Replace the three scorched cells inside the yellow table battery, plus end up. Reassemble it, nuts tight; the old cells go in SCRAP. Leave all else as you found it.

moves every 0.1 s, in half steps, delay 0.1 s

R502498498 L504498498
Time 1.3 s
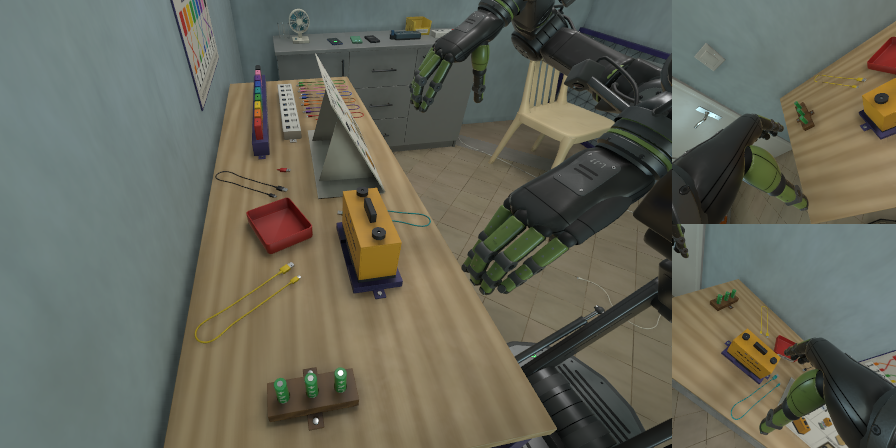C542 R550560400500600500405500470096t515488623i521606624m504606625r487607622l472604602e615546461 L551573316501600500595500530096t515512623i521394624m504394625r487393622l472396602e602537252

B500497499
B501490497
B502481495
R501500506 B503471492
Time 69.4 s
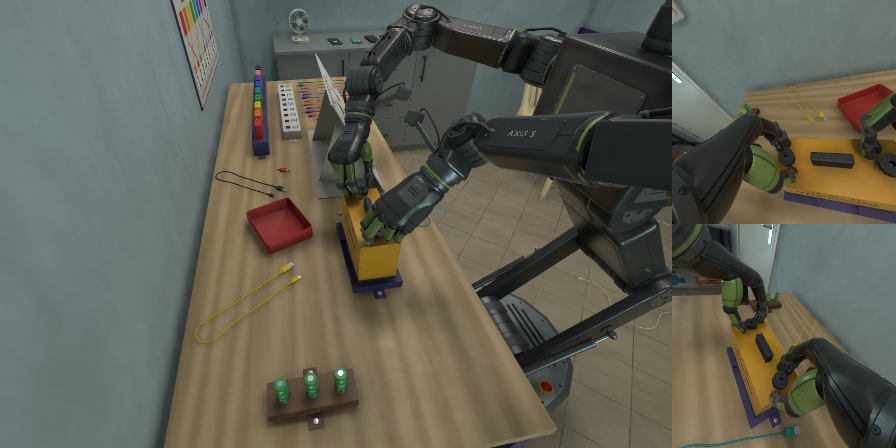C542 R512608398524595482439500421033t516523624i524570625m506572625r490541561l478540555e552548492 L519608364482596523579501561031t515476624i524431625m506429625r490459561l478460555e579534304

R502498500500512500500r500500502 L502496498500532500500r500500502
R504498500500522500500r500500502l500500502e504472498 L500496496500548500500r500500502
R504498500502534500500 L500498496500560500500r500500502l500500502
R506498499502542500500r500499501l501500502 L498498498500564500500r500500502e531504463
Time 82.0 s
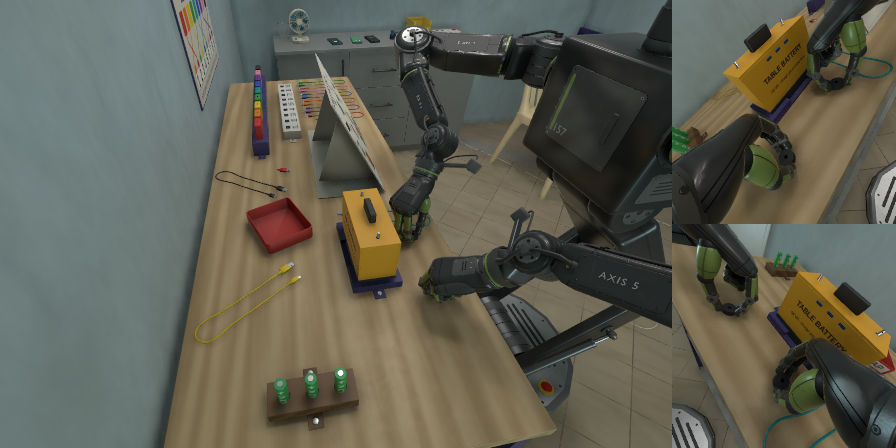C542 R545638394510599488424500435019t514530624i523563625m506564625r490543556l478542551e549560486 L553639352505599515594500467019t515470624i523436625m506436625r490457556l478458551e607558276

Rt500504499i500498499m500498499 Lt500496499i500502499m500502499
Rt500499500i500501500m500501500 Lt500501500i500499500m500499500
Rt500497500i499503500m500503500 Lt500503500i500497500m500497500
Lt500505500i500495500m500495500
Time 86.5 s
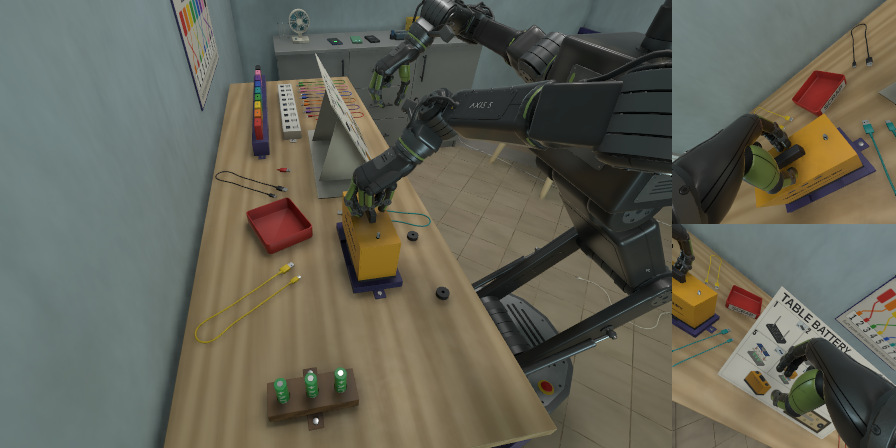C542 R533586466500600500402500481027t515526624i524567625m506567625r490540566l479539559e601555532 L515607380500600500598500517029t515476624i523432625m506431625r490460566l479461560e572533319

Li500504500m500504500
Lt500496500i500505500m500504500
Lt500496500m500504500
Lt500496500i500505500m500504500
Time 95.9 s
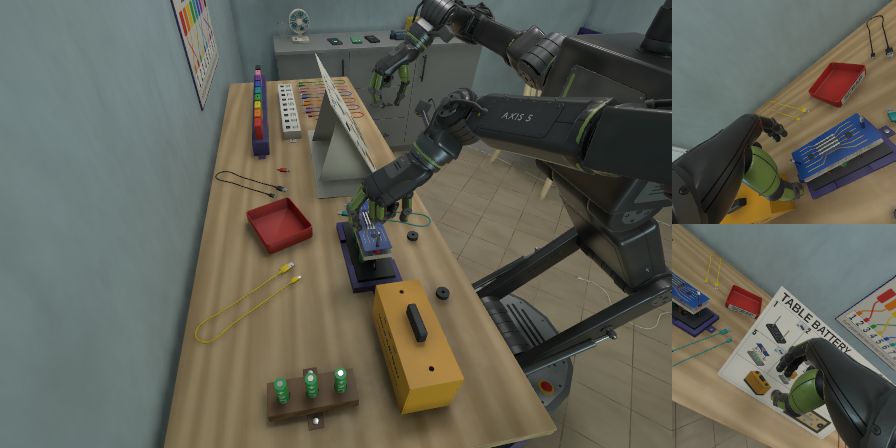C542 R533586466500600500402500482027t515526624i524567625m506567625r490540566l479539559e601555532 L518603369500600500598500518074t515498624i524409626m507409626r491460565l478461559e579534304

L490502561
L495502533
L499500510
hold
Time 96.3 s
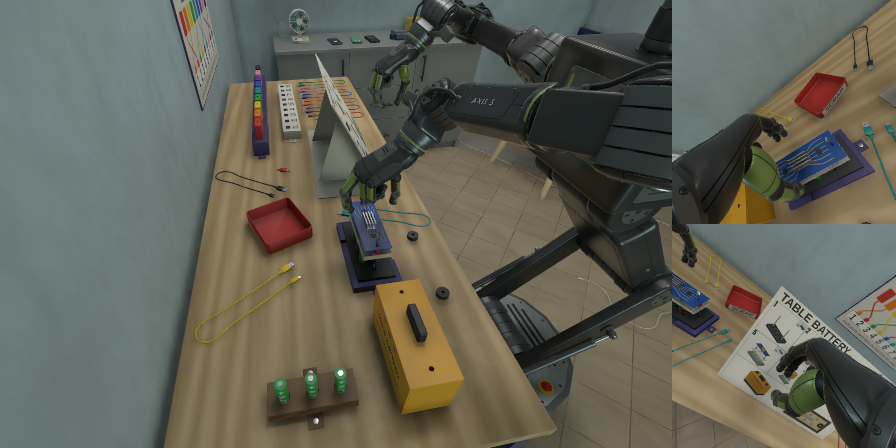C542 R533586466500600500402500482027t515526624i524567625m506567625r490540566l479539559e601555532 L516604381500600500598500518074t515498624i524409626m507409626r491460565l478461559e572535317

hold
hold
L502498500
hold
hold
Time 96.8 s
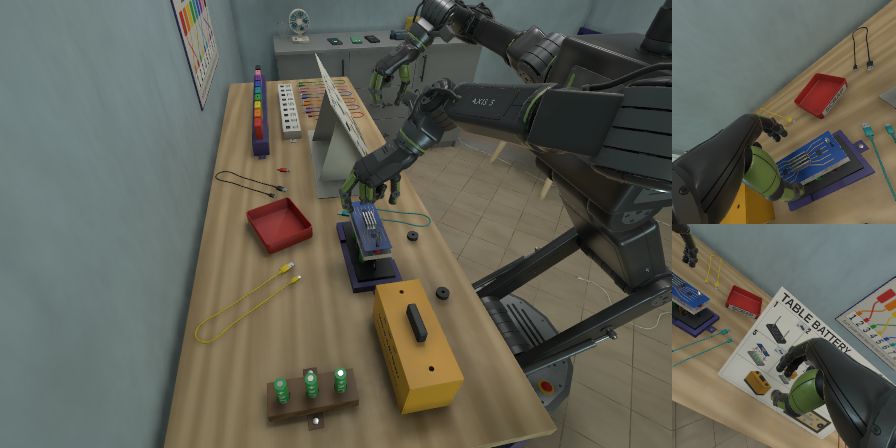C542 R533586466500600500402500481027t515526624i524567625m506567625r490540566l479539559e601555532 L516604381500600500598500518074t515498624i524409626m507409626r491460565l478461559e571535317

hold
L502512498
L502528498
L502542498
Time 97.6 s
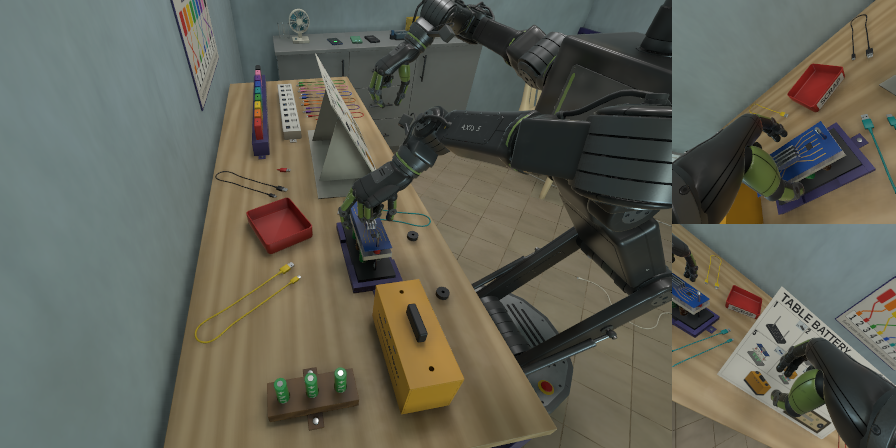C542 R533586466500600500402500482027t515526624i524567625m506567625r490540566l479539559e601555532 L516618381500600500598500518074t515498624i524409626m507409626r491460565l478461559e569543318

L502526498
L502512498
hold
hold
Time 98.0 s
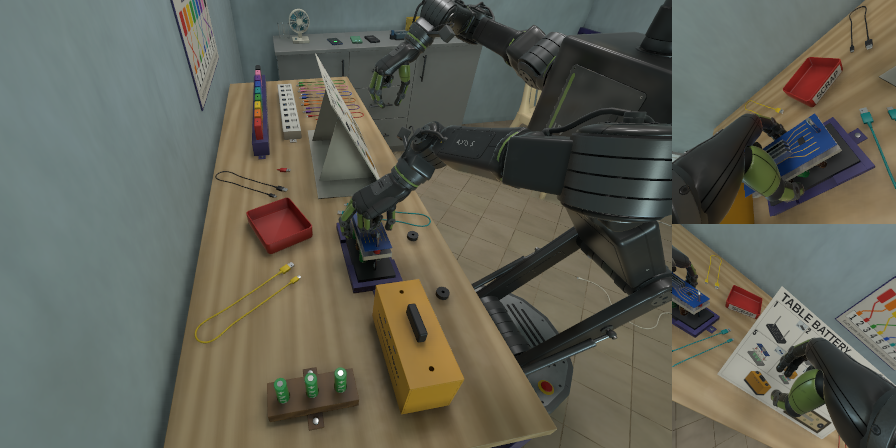C542 R533586466500600500402500481027t515526624i524567625m506567625r490540566l479539559e601555532 L516622381500600500598500518074t515498624i524409626m507409626r491460565l478461559e568545319

Lt500494501i500503500m500505500
hold
Lt500495500i500503500m500505500
Li500503500m500505500
Lt500498500i500504500m500505500
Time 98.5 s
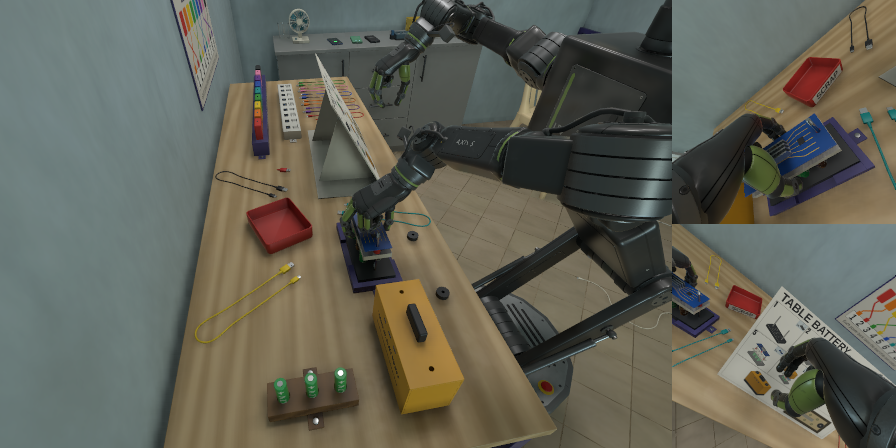C542 R533586466500600500402500482027t515526624i524567625m506567625r490540566l479539559e601555532 L516622381500600500598500518063t515492625i524412626m507414626r491460565l478461559e568545319

Lt500496500m500505500
Lt500496500i500504500m500501500
Lt500496500i500504500
Lt500501500i500504500
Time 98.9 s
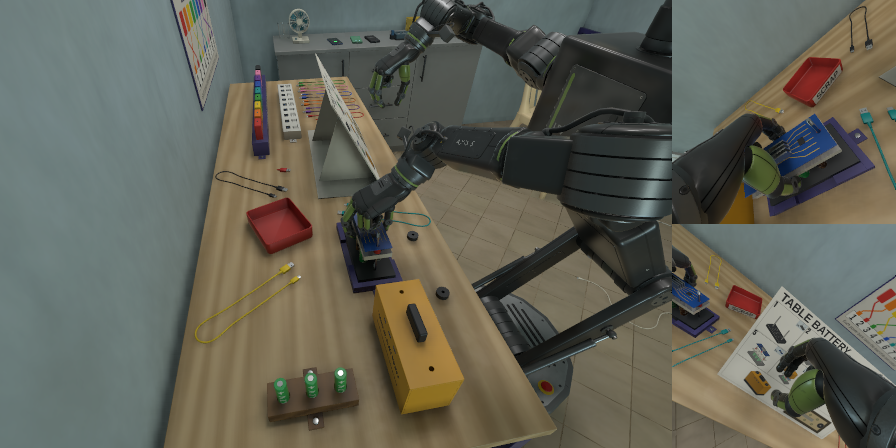C542 R533586466500600500402500482027t515526624i524567625m506567625r490540566l479539559e601555532 L516622381500600500598500518057t515489625i524417626m507417626r491460565l478461559e568545319

Li500504500
Lt500494500i500502500m500504499
Lt501481498i499508499m499510498r499499498l500500498
Lt502470494i499514498m499515496r500500497l501500497
Lt502469493i499515498m499516496r500500497
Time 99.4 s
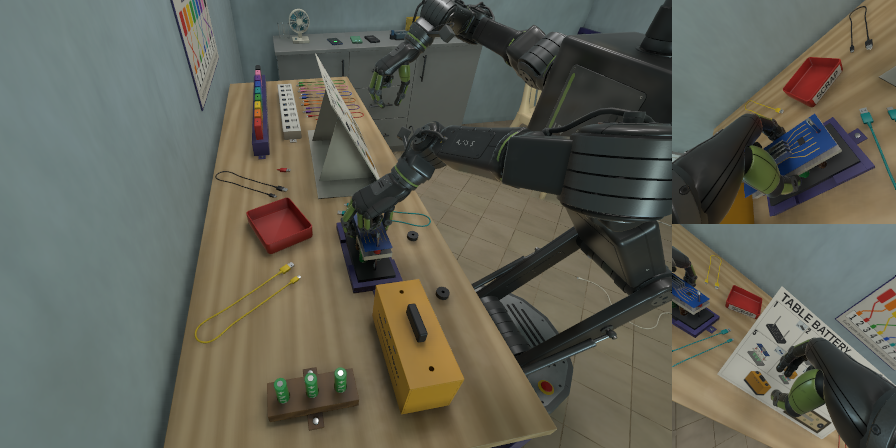C542 R533586466500600500402500481027t515526624i524567625m506567625r490540566l479539559e601555532 L516622381500600500598500518053t515487625i524419626m506419625r490460564l478461558e568545319

Lt502468492i499517497m500518495r500500497l501499497
Lr500500497
Lm500518496r500500497l500499498
Lm499517496r500500497l500500498
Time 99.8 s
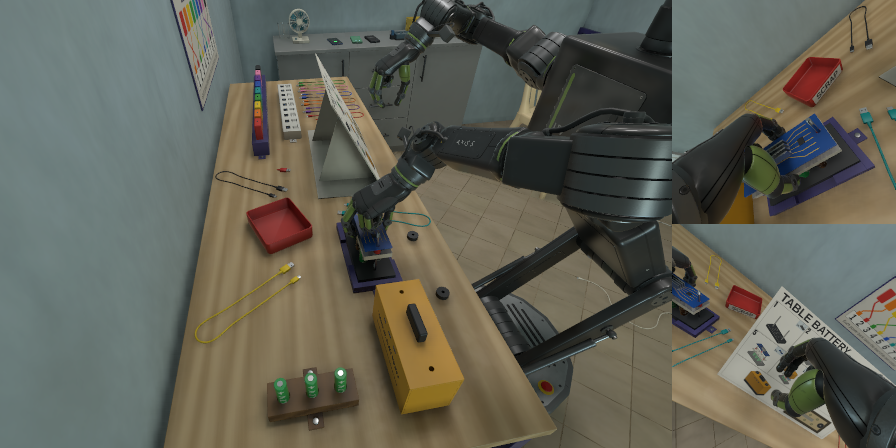C542 R533586466500600500402500482027t515526624i524567625m506567625r490540566l479539559e601555532 L516622381500600500598500518052t515487624i524420625m507419625r490460560l479460554e568545319

hold
Lr500499498l500499498
hold
hold
Lr499499499l500499499
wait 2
Lr500499499l501502502
hold
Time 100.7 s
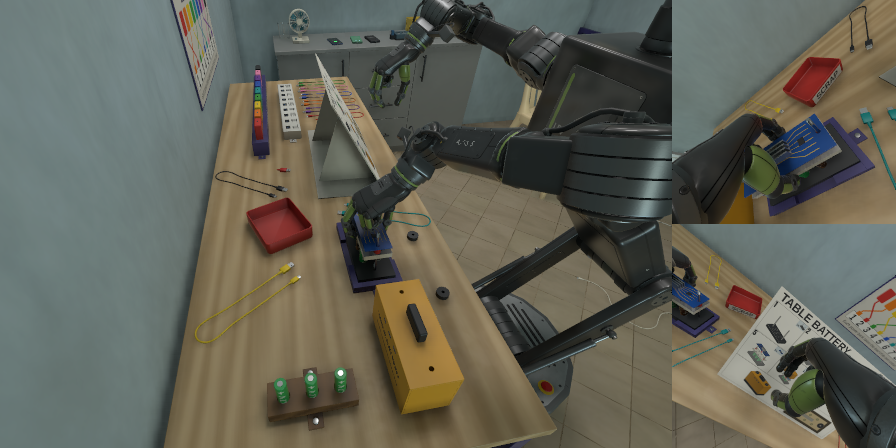C542 R533586466500600500402500482027t515526624i524567625m506567625r490540566l479539559e601555532 L516622381500600500598500518052t515487624i524420625m506419625r490458556l479459552e568545319

Ll501502502
Ll502502502
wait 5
L502488498
L502478498
L502466498
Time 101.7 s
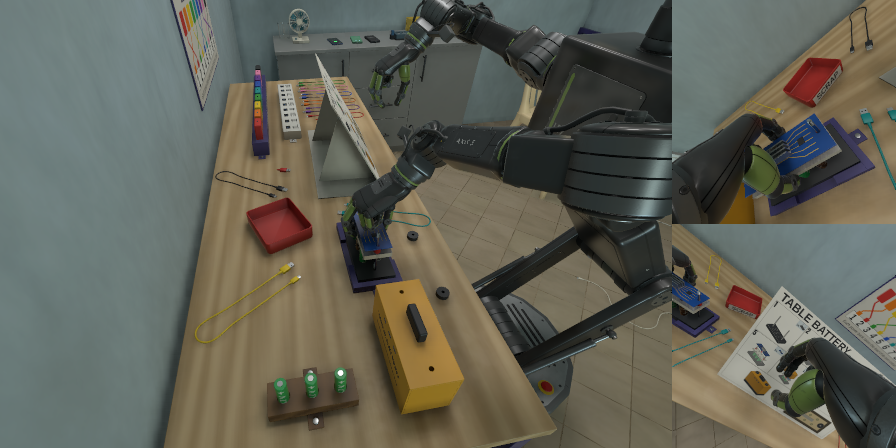C542 R533586466500600500402500482027t515526624i524567625m506567625r490540566l479539559e601555532 L515620381500600500598500518052t515487624i524420625m506419625r490458556l480462554e568544318

L502456498e506472501
L502450500e508468499
L502450500e508472499
L504450498e510474495
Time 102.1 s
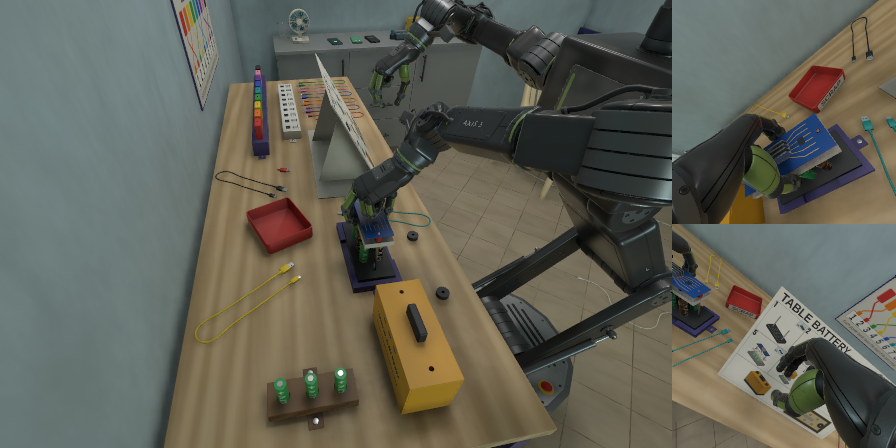C542 R533586466500600500402500482027t515526624i524567625m506567625r490540566l479539559e601555532 L515612381500600500598500518052t515487624i524420625m506419625r490458556l480462554e570540318

L504452496e510476495
L506454495e510476495
L509460489
L520470474
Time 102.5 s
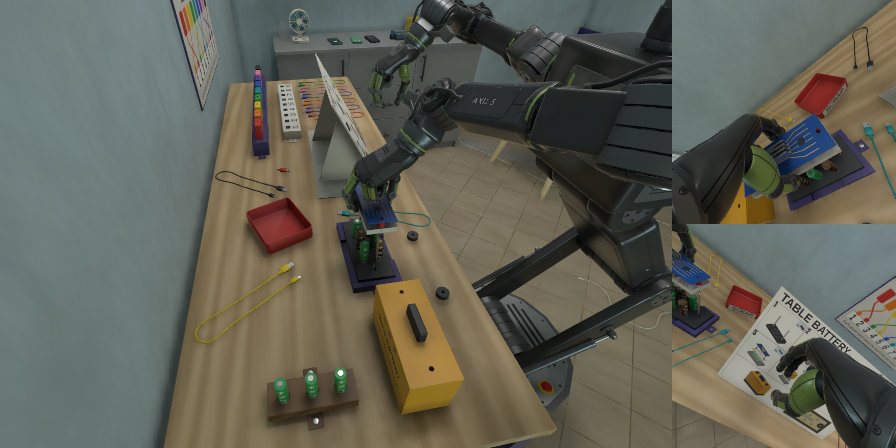C542 R533586466500600500402500481027t515526624i524567625m506567625r490540566l479539559e601555532 L516602380500600500598500518052t515487624i524420625m506419625r490458556l480462554e572534316

L534482457
L547494440
L552504431e542498436
L556514427e548500433
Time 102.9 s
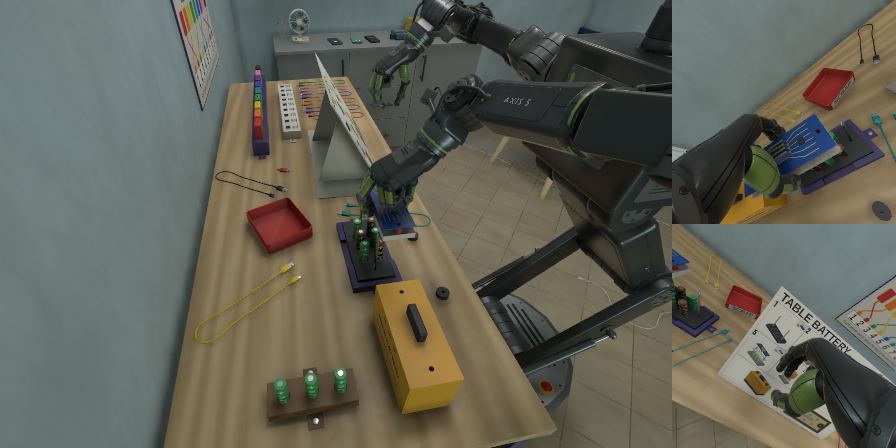C542 R533586466500600500402500481027t515526624i524567625m506567625r490540566l479539559e601555532 L523600371500600500598500518052t515487624i524420625m506419625r490458556l480462554e577533308

L556520429
L556524429
L556528429
L554530429
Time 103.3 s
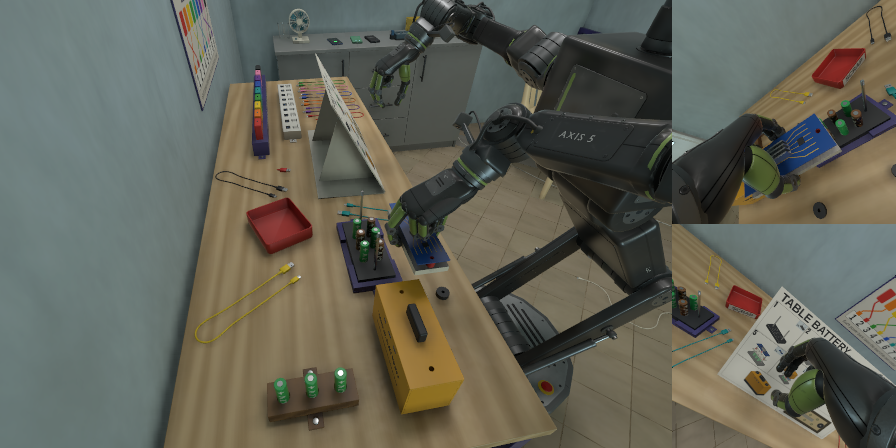C542 R533586466500600500402500482027t515526624i524567625m506567625r490540566l479539559e601555532 L535605355500600500598500518052t515487624i524420625m506419625r490458556l480462554e588535293

L554534431e563526446
L554536431498500500500e568526450
L552538433
L552544435
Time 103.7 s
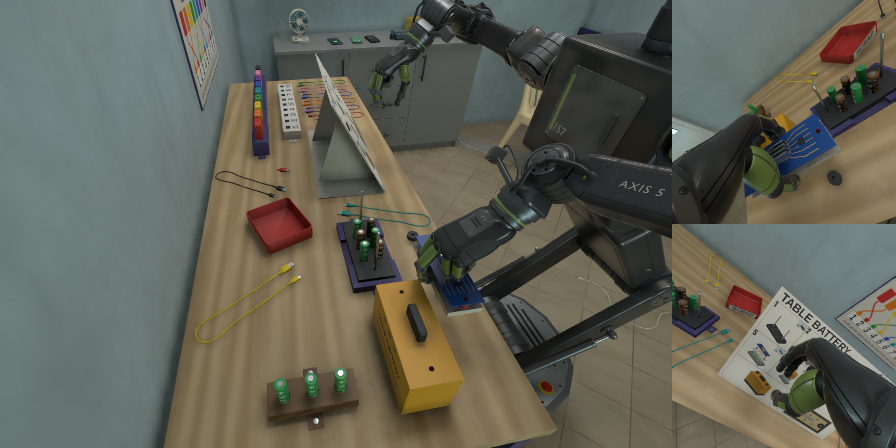C542 R533586466500600500402500481027t515526624i524567625m506567625r490540566l479539559e601555532 L548614339500600500598500518052t515487624i524420625m506420625r490458556l480462554e606543278

L549548439
L545554442e581558464
L539556446e578560473
L532558459e559548483
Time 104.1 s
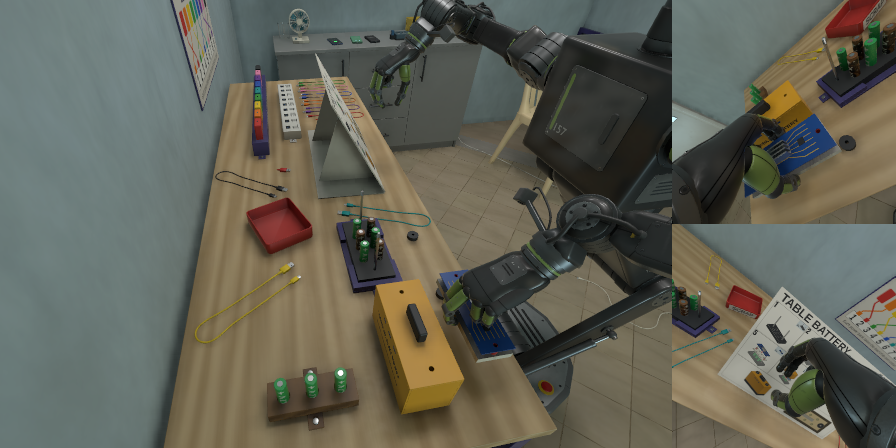C542 R533586466500600500402500482027t515526624i524567625m506567625r490540566l479539559e601555532 L556624328500600500598500518052t515487624i524420625m506420625r490458556l480462554e619551271

L522554474
L511546487
L504536496
L500524500
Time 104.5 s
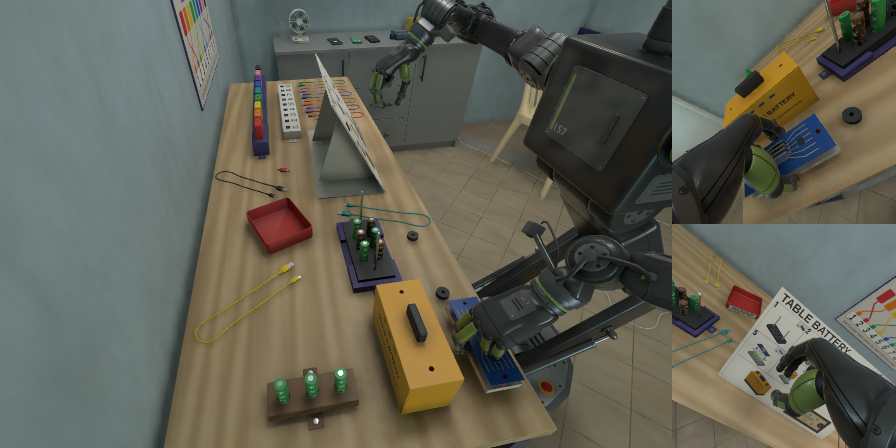C542 R533586466500600500402500482027t515526624i524567625m506567625r490540566l479539559e601555532 L560635323500600500598500518052t515487624i524420625m506420625r490458556l480462554e628559269

L500512500
hold
hold
L502498500
hold
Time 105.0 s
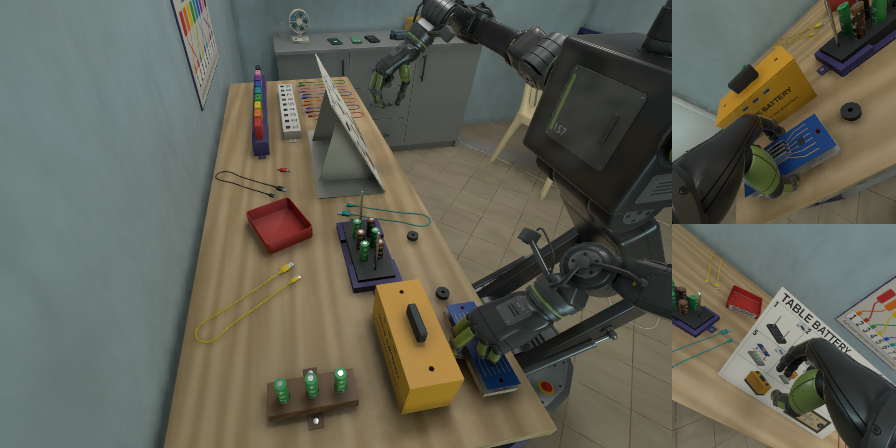C542 R533586466500600500402500482027t515526624i524567625m506567625r490540566l479539559e601555532 L560638323500600500598500518052t515487624i524420625m506420625r490458556l480462554e626560269

L500500500
L500502500
L500506500
L500508500
L502510500
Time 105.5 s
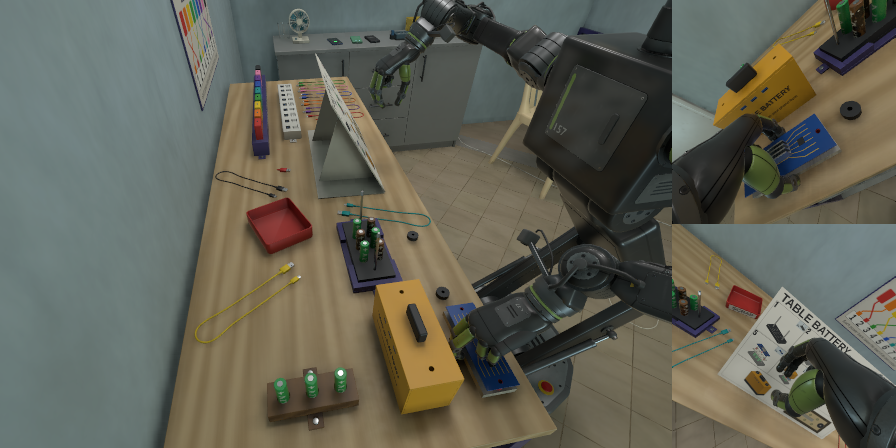C542 R533586466500600500402500481027t515526624i524567625m506567625r490540566l479539559e601555532 L560639323500600500598500518052t514487624i524420625m506420625r490458556l480462554e626561269

L502498500
Ll499500500
hold
hold
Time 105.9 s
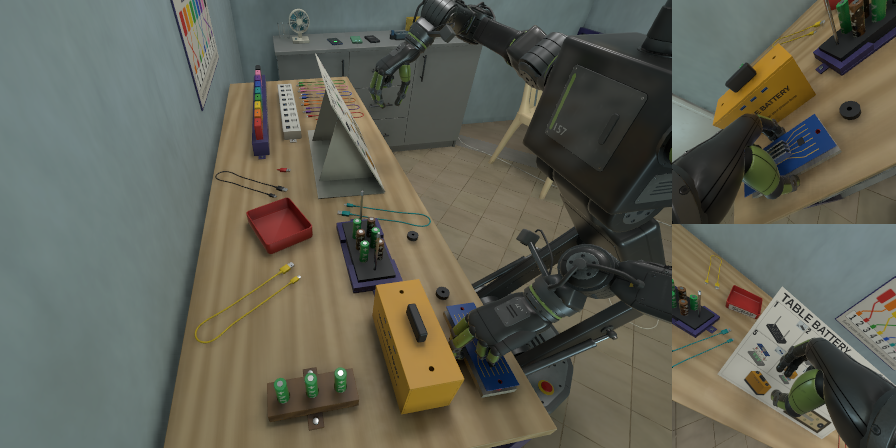C542 R533586466500600500402500482027t515526624i524567625m506567625r490540566l479539559e601555532 L560639323500600500598500518052t514487624i524420625m506420625r490458556l479462554e626561269

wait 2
R498500482500504500500 Lt502480497i499510499m500510498
R496504458500510500500 Lt500497500i500502500m500502500
R491508428502518500500 Lt500502500i500498500m500498500
R489510405502524500500 Lt500503500i500496500m500496500
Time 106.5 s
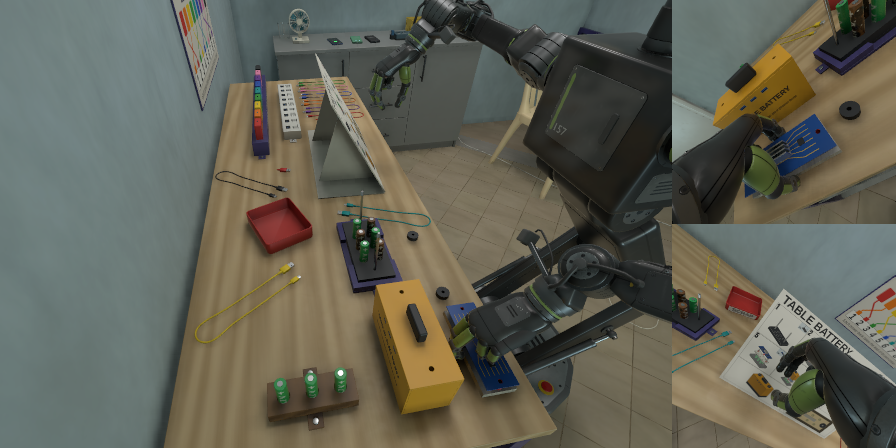C542 R532587460500600500401500487027t515526624i524567625m506567625r490540566l479539559e593547528 L560639323500600499598500518054t514489624i524420625m506419625r490458556l478462554e626561269

R485512385500528498500e384402412 Lt500508500i500492500m500492500r500501501l500500501
R485516375500530498500e377406381 L500496498t501512500i500489500m500489500r500503503l500500503
R485518375500532500500e385424360 L502484498t501507500i500493500m500494500r500502506
R486518373500532500500e397444345 L502466500l501499503
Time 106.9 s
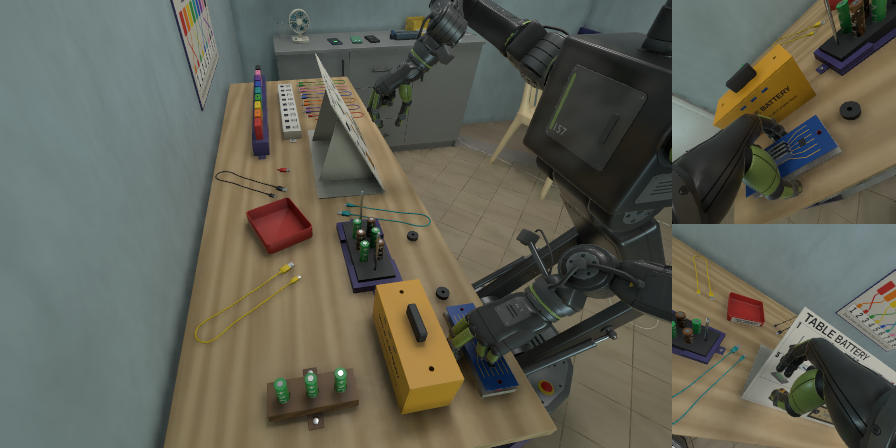C542 R529589439500600500400500504027t515526624i524567625m506567625r490540566l479539559e574532512 L560639323500600499598500518070t514497624i524411625m506411626r490459557l478462555e626561269

R488518373500532500500 L502438500t500499500r500500503l501499503
R489520375500532500500 L498412500t500499500r500500502l501500502
R487524377500532500500 L482396496496506500500r500500502l500500502
R487526377500530500500e464512343 L459390490492514501500r500500502
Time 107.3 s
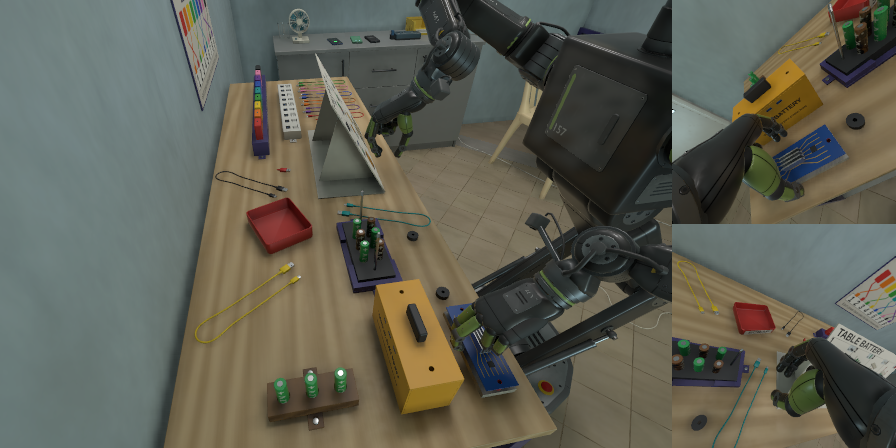C542 R526594411500600501404500528027t515526624i524567625m506567625r490540566l479539559e555524478 L560627322500600500598500518075t515499624i524408625m506409625r490460563l479461559e630558269

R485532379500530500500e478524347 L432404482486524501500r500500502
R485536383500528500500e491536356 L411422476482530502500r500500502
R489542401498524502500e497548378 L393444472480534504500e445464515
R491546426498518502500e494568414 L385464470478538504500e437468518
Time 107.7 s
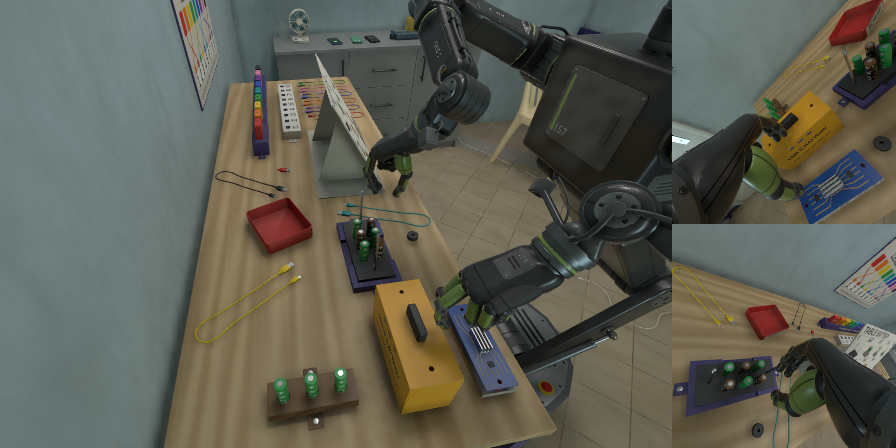C542 R523602381501600501414500550027t515526624i524567625m506567625r490540566l479539559e549532439 L543606317498599489600502499075t515498624i524408625m506409625r490460566l478461560e623549271

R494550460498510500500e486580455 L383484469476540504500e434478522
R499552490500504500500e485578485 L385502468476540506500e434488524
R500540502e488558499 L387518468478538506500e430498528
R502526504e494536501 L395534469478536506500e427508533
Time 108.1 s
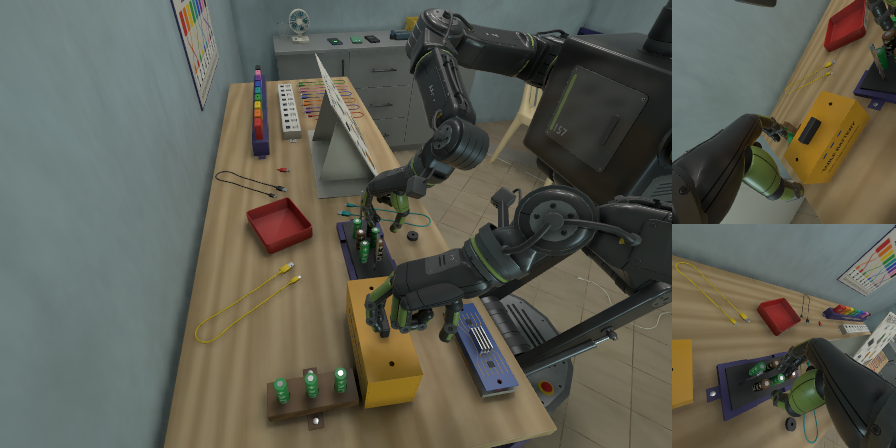C542 R522612373500600501417500556027t515526624i524567625m506567625r490540566l479539559e547544434 L520603310491597477596502473075t515498624i524408625m506409625r490460566l478461560e612545275

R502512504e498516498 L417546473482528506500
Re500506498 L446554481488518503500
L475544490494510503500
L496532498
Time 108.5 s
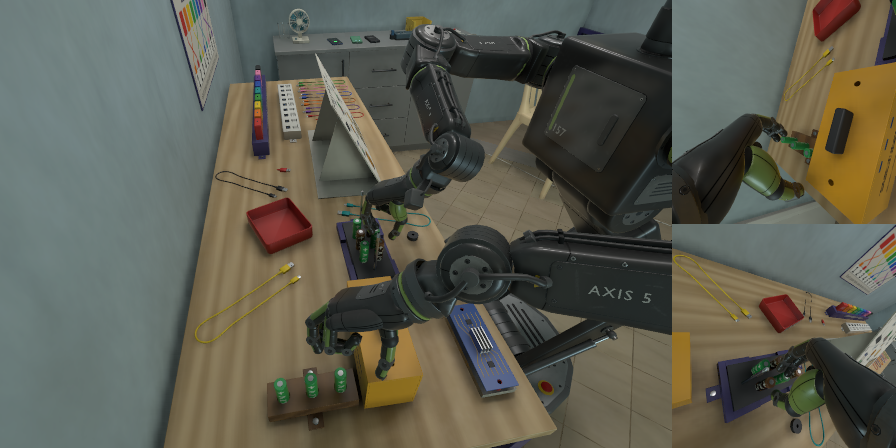C542 R522616373500600500417500556027t515526624i524567625m506567625r490540566l479539559e546549434 L501613303483593468588500453075t515498624i524408625m506409625r490460566l478461560e598549281

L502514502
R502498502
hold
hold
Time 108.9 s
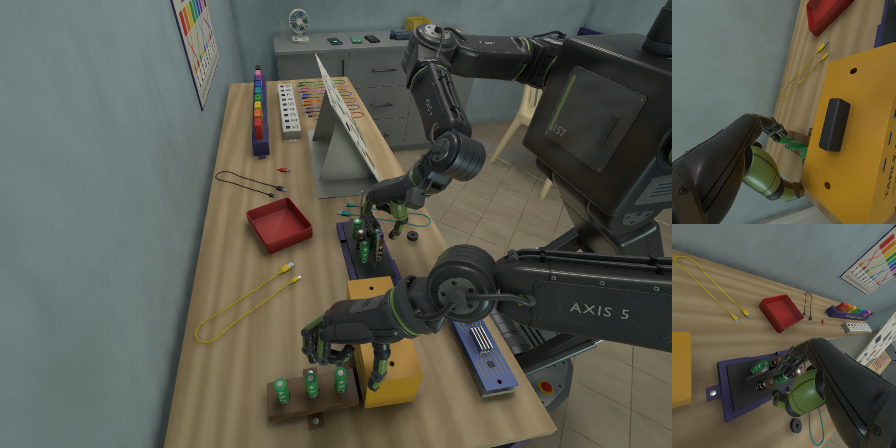C542 R522616373500600500417500556027t515526624i524567625m506567625r490540566l479539559e546549434 L501616303482593467588500452074t515498624i524408625m506409625r490460566l478461560e598550281

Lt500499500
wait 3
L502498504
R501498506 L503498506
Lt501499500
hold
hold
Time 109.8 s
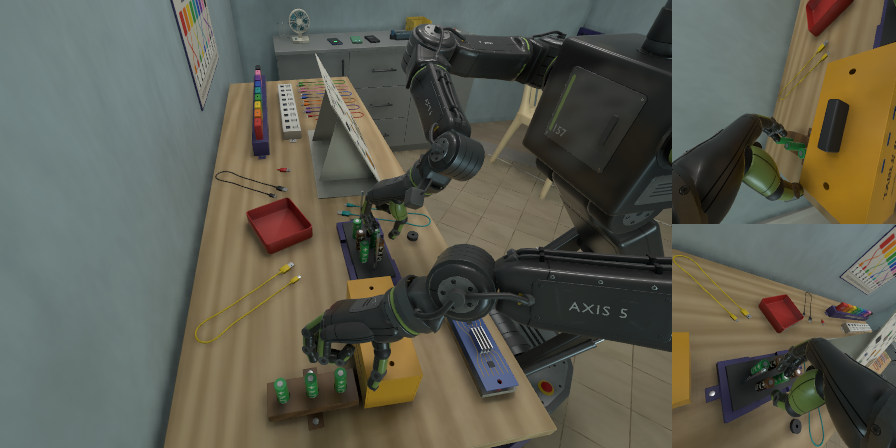C542 R522616374500600500417500556027t515526624i524567625m506567625r490540566l479539559e546549435 L501616304482593467588500452074t514498624i524408625m506409625r490460566l478461560e598550281

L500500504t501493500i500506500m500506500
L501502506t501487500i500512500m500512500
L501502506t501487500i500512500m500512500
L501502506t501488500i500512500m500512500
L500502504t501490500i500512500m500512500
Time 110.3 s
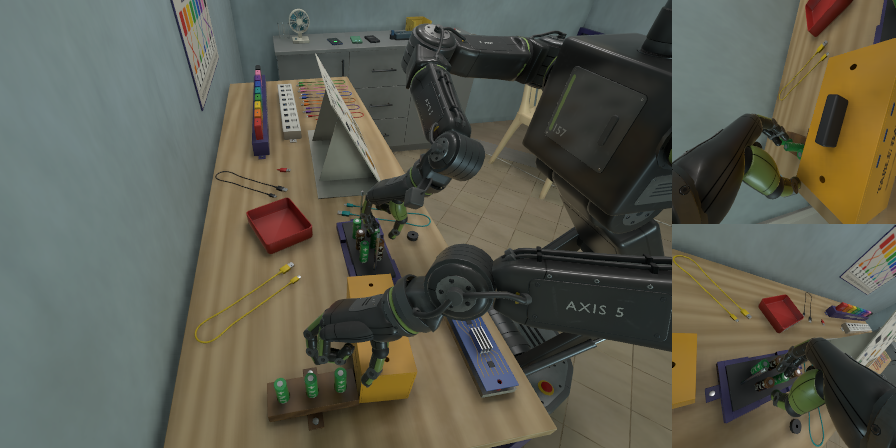C542 R522616374500600500417500556027t515526624i524567625m506567625r490540566l479539559e546549435 L501617304482593467588500452053t514488624i524419625m506419626r490460566l478461560e598550281

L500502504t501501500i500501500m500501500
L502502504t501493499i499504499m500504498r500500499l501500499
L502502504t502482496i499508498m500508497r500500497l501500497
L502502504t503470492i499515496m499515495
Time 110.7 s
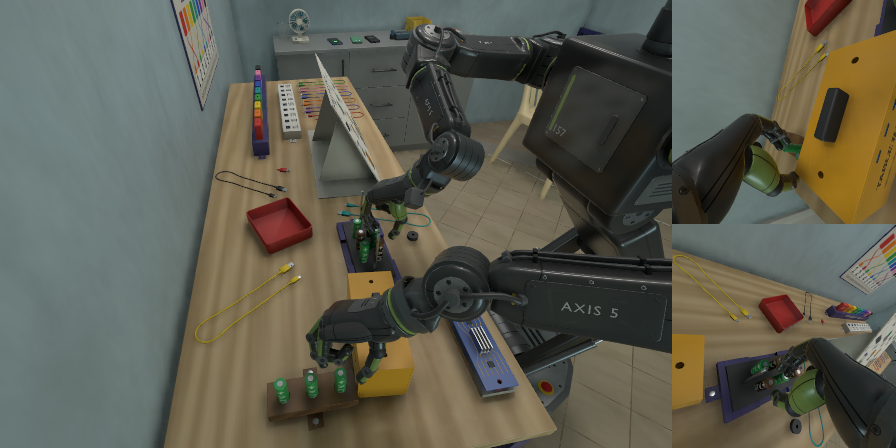C542 R522616374500600500417500556027t515526624i524567625m506567625r490540566l479539559e546549435 L500618305482593467588500452036t515480624i523428625m506429624r490460565l479461559e597551282

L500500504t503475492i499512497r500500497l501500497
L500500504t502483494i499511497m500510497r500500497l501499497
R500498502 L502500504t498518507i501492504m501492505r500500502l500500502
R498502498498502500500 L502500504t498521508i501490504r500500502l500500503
